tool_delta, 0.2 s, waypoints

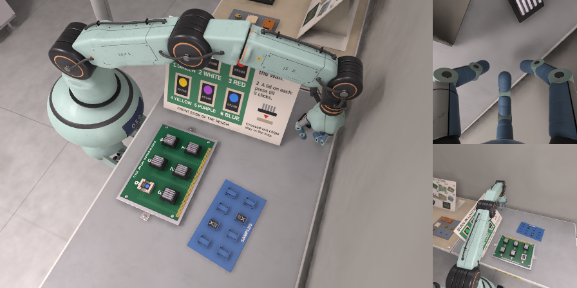R 272 729 405, 2 100 -4, 96 -3 -29, 35, tips 0 -34 146, 29 17 147, 8 -4 131. Camera 790, -3 88 47, 100 4 0

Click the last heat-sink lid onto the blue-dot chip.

R552495502500504462499t500500500i500501500m500500500
